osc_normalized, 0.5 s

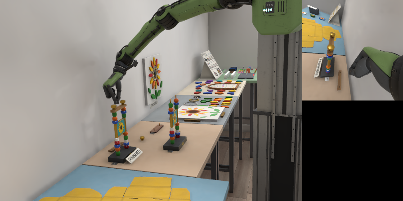R 217 -689 223, 4 17 -99, 96 -28 -1, 0, tips 15 40 124, 17 51 125, 6 43 68, -10 41 61. Base. Camera 1323 296 554, -80 -56 -22, -56 82 -6

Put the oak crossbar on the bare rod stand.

[0.000, 0.002, -0.179, 0.000, 0.000, 0.000, 1.00, -0.007, -0.018, 0.003, 0.001, 0.018, 0.004, 0.000, 0.000, 0.012, 0.000, -0.001, 0.019, 0.000, 0.000, 0.000]
